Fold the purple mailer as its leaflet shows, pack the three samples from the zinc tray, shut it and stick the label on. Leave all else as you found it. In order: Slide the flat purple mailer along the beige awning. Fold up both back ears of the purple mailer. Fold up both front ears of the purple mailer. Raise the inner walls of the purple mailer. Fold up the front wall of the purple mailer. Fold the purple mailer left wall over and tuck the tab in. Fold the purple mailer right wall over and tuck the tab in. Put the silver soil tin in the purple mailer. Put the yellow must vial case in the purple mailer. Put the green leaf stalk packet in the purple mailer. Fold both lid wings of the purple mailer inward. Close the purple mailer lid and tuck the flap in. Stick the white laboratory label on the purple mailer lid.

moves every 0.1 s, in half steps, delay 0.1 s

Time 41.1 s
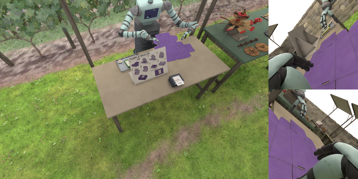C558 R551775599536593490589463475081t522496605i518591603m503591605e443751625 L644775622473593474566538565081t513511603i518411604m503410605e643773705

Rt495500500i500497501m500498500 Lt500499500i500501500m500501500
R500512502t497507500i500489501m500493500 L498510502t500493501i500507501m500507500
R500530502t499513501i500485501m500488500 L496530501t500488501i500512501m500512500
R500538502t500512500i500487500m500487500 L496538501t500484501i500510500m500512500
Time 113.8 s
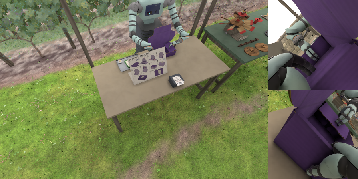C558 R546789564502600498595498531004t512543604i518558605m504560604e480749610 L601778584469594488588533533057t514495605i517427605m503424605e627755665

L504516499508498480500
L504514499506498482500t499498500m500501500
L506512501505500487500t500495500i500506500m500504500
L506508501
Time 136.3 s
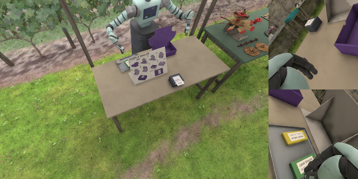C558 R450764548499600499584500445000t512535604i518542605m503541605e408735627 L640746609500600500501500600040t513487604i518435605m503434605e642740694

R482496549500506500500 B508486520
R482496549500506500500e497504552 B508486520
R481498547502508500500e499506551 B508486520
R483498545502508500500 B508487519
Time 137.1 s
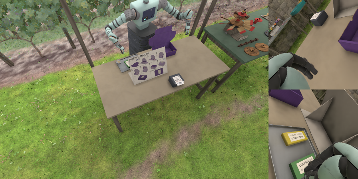C558 R450764548500600499584500446000t512535604i518542605m503541605e405735626 L641746612500600500489500599040t513487604i518435605m503435605e633740697

R487498534500506500500 B506491513
R490498529502504500500 B505492512
R491496526502504500500 B504492511
R491496524500504500500e504504528 B504493510
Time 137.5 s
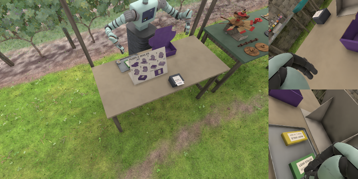C558 R450764548500600500584500446000t512535604i518542605m503541605e404735625 L641746612500600500485500599040t513487604i518435605m503435605e629740697

R491498522 B503495508
R493498516500502500500 B502496506
R497496513 B502496505
R498496509500502500500
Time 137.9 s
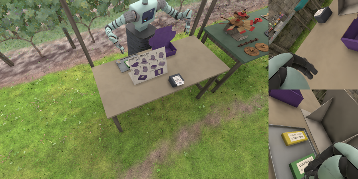C558 R450764548500600500584500446000t512535604i518542605m503541605e404735625 L641746613500600500483500598040t513487604i518435605m503435605e628740697

R499498504
hold
R499496504
hold
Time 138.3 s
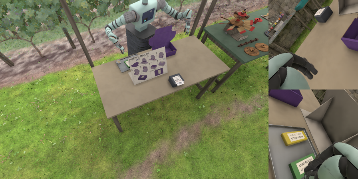C558 R450764548500600500584500445000t512535604i518542605m503541605e404735625 L641746613500600500482500598040t513487604i518435605m503435605e627740697

hold
R493500497500498500500t500502499
R485504495500494500500t500495501i501505501m500507502
R478506494500490500500t500478503i502524504m500524504
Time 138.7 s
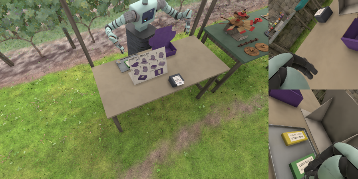C558 R449764548500600500584500446000t512534604i518542605m503541605e404735625 L641746613500600500482500598040t513487604i518435605m503434605e627740697

R474508491500488500500t500464501i501536501m500538501
R469510490500486500500t501465500i499535499
R469510490500486500500m501519498
R471510490500486500500i499513497m501511498
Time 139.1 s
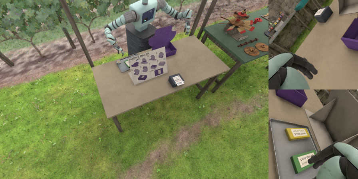C558 R444766546500600500589500454054t512505606i519571608m503572607e404734623 L641746613500600500482500598040t513487604i518435605m503435605e627740697

R471510490500488500500t500497499
R469510490498488500500i500506498
R469508490498486500500
R474508491500488502500
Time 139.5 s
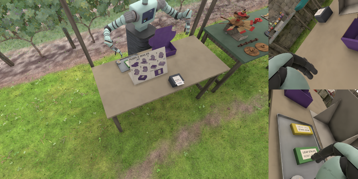C558 R437769543501600500593499463073t513495605i518580607m504583605e403734620 L641746613500600500482500598040t513487604i518435605m503435605e627740697

R478506492500490502500
R483504496500492500500
R487502499500496500500
R492500500500498500500
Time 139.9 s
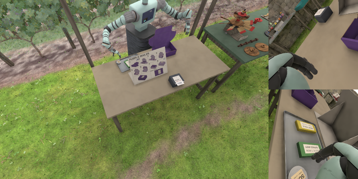C558 R432771541500600500596500471074t513495605i517581607m504583605e403733617 L641746613500600500482500598040t513487604i518435605m503435605e627740697

Re503506497
R500496502
hold
R500500502t500502500m500497500
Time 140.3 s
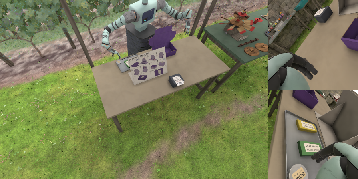C558 R431772541500600500596500472074t513495605i517581607m504583605e403734616 L641746613500600500482500598040t513487604i518435605m503435605e627740697

R505510497t500504500i500502499
R512524489i500502499m500497500
R517540484i500502499
R521552481
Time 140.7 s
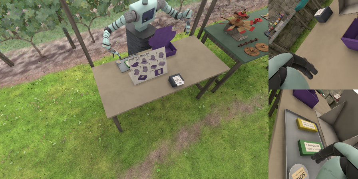C558 R433775539500600500596500472069t513499605i517580607m504581605e405736615 L641746613500600500482500598040t513487604i518435605m503435605e627740697

R515550486i500503498
R507540494t500502500i500507498m500499500
R502526502t500509501i500502500m500497500
R500514502t500499500i500503498m499500500
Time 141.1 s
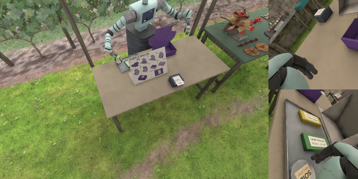C558 R436786536501600500596500472068t513500605i517579607m504580605e409743612 L641746613500600500482500598040t513487604i518435605m503435605e627740697

R498506502
Ri500501499m500501500
Ri500499499
hold
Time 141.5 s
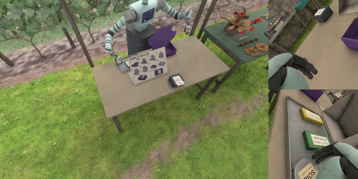C558 R437788536500600500596500472067t513501605i517582605m503580605e410744612 L641746614500600500482500598040t513487604i518435605m503435605e627740697

hold
R500498502t500498499
R502498500
R506498499e508510498
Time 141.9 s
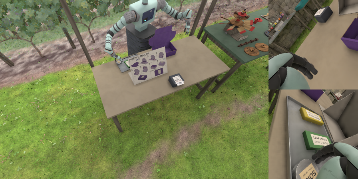C558 R437788536500600500596500472069t513499604i517580605m504579605e410744612 L641746613500600500482500598040t513487604i518435605m503435605e627740697

R508500498t499500500
R508500500
R508502500
R508504498t500503501
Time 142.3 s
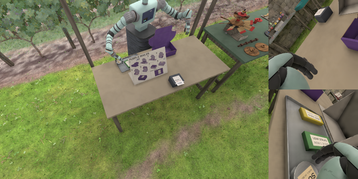C558 R438788536500600500596500472072t512495604i517580605m504579605e411745611 L641746613500600500482500598040t513487604i518435605m503435605e627740697

R506506499t500505501
R502508500t500507501
Rt500509501
R498508500t500510501
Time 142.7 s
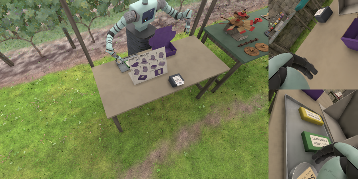C558 R439789535499600500596501471074t512493603i517580605m504579605e411745611 L641746614500600500482500598040t513487604i518435605m503434605e627740697

Rt500511501
Rt500512501
Rt500513501
Rt500513501
R502504502t500514501
R500498500
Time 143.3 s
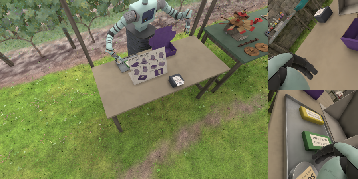C558 R439789535498600501596502472069t513498604i517580605m504579605e411745611 L641746614500600500482500598040t513487604i518435605m503435605e627740697

R500490500t500497500
R500490502t500493500
R503492503
hold
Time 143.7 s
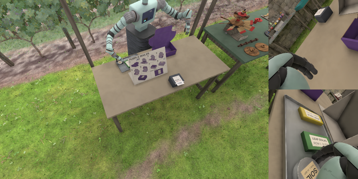C558 R439789535500600500596500472064t513504605i517580605m504579605e411745611 L641746613500600500482500598040t513487604i518435605m503435605e627740697

R502500502t500498500
R500502500
R498504500
R498504502
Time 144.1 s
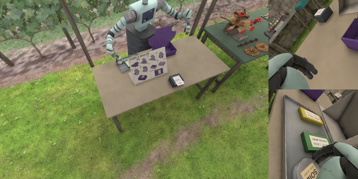C558 R440789535500600500596500472068t512499605i517580605m504579605e411746611 L641746613500600500482500598040t513487604i518435605m503435605e627740697

hold
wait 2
Rt500504500i500494500m500495500
hold
Ri500494500m500495500
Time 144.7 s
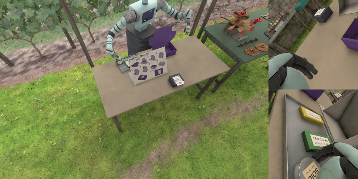C558 R440790535500600500596500472067t512500605i517579605m504579605e412746611 L641746613500600500482500598040t513487604i518435605m503435605e627740697

Rt500503500i500494500m500495500
Rt500504500i500494501m500495500
Ri500494501m500495500
Rt500501500i501500500m500495500
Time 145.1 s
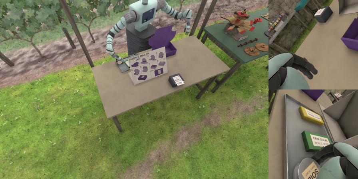C558 R440790535500600500596500472055t513504605i517571605m504572605e412746611 L641746613500600500482500598040t513487604i518435605m503435605e627740697

Rm500499500
Rt500505500i500498500
Rt500510500i500494500m500498500
Rt500512500i500493500
Rm500496499
Ri499492499m500495499
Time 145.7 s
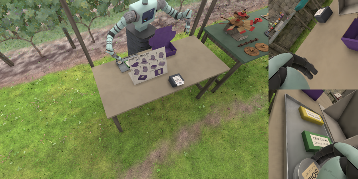C558 R440790535500600500596500472052t513505605i518570606m504571606e412746611 L641746613500600500482500598040t513487604i518435605m503435605e627740697

hold
Rt501511499
hold
R498486502
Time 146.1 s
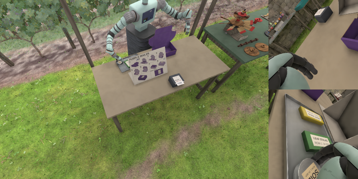C558 R440790535500600500596500472052t513505605i517569605m503570605e412746611 L641746613500600500482500598040t513487604i518435605m503435605e627740697

R498468502
R509444504
R526420507
R554420513500494500500e479468488
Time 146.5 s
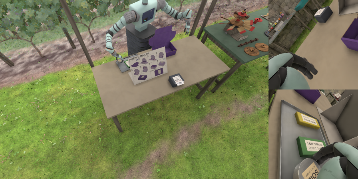C558 R441781535500600500596500472052t513505604i517569605m503570605e409743611 L641746613500600500482500598040t513487604i518435605m503435605e627740697

R592440519500482500500e492484473
R615460522500476500500e501494459
R622466523500476498500e506498450
R624468524500478498500e511500438
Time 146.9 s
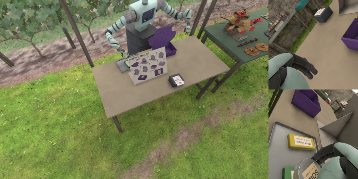C558 R462770539499600500599501484052t513505604i517569605m503570605e406738606 L641746613500600500482500598040t513487604i518435605m503435605e627740697

R624468526500478498500e519498424
R624468526502478498500e529498414
R624470526502480498500e541500405
R624476526500482498500e553504403
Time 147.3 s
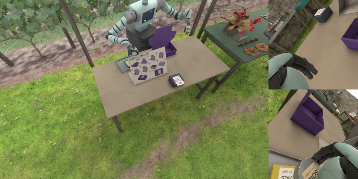C558 R489763545499600500600501500052t513505604i517569605m503570605e410737590 L641746613500600500482500598040t513487604i518435605m503435605e627740697

R625484530500484498500e566512406
R626490534500486498500e582518413
R626496534499488496500t499512500i500494500e596524422
R626498536499488496500e610530431
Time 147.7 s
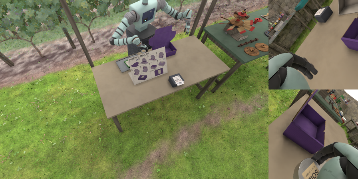C558 R516761552499600500599501512052t513505604i517569605m503570605e425738569 L641746613500600500482500598040t513487604i518435605m503435605e627740697

R626496536500488498500e622532441
R626496536502488498500e629528454
R626498536502488498500e632524466
R626498536500488498500e635520479
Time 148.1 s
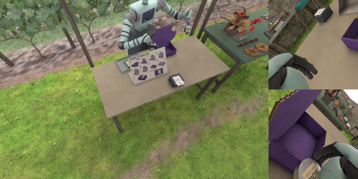C558 R543762560499600501598501520052t512505605i518569606m503570605e450744556 L641746613500600500482500598040t513487604i518435605m503435605e627740697

R626496536500488498500e635514491
R626496536499488496500e631506500
R626496536497488497500e629500511
R624500537498488498500t501511499i500493499e625494522
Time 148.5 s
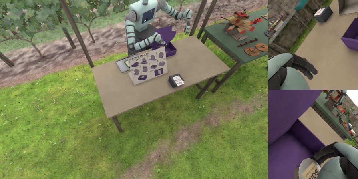C558 R571762568499600501596501529052t512506605i518569606m503570605e479747554 L641746613500600500482500598040t513487604i518435605m503434605e627740697

R623506537500488498500e619488530
R601532531500490498500e590500538
R561570520e546522543
R526586509e513532540
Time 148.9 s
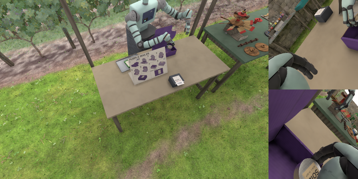C558 R594768575499600501593501536052t512505604i518569605m503570605e503745560 L641746614500600500482500598040t513487604i518435605m503435605e627740698

R507576503
R500562502
R498552502
R498540502t502511500
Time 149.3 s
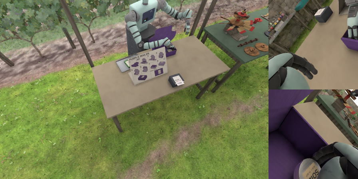C558 R596784575499600500593501536052t512505604i518569605m504570605e504751566 L641746614500600500482500598040t513487604i518435605m503435605e627740698

R498528500
R498516498
hold
hold
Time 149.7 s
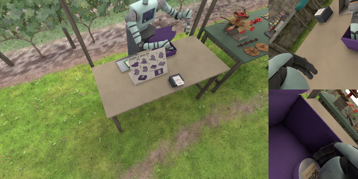C558 R596790575500600500593500536052t513505604i518569605m504570605e503753569 L641746614500600500482500598040t513487604i518435605m503435605e627740698

hold
hold
hold
R496496499
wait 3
R498498500t500506500i500497500m500498500
Rt500501500i500499500m500499500
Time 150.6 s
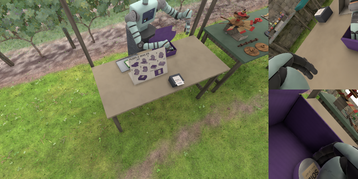C558 R596790575500600500593500536052t513505604i518569605m504570605e503753569 L641746614500600500482500598040t513487604i518435605m503435605e627740698

Rt500499500i500501500m500501500
Rt500498500i500502500m500502500
Rt500498500i500503500m500503500
Rt500497500i500503500m500503500
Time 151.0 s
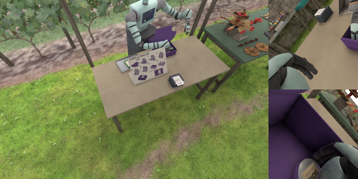C558 R596790575500600500593500536055t513503604i518570605m503571605e503753569 L641746614500600500482500598040t513487604i518435605m503435605e627740698

Rt500496500i500506500m500505500
Rt500499500
hold
Rm500502500
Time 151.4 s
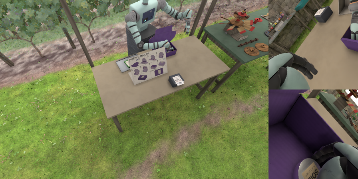C558 R596790575500600500593500536063t513500604i518576605m503576605e503753569 L641746614500600500482500598040t513487604i518435605m503435605e627740698

R498480500
R498454500
R494420499
R489388498
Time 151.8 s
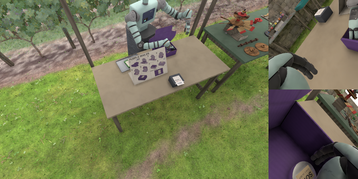C558 R596784575500600500593500536064t513501604i518577605m503577605e503752567 L641746614500600500482500598040t513487604i518435605m503435605e627740698

R461392488502498500500
R416426473507494503500e446482456
R385458459511492506500e414494459
R371478454511492506500e398494463
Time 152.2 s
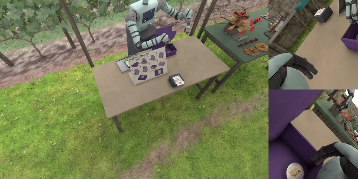C558 R584765571499600502592500539064t513501604i518577605m503577605e498746558 L641746614500600500482500598040t513487604i518435605m503435605e627740698

R369488454511492506500e389490471
R369490454511490506500e389484479
R369488454511490506500e388478485
R369490454510492508500e390472493
